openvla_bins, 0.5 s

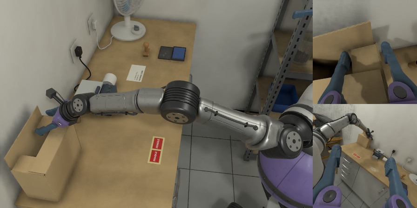R 533 -287 1021, -91 35 -24, -42 -69 59, 100. L -389 64 1020, -80 31 51, 16 -72 68, 72. Camera 965, 1 -69 -72

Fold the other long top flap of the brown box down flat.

128 128 128 128 128 128 255 120 116 64 128 127 129 65
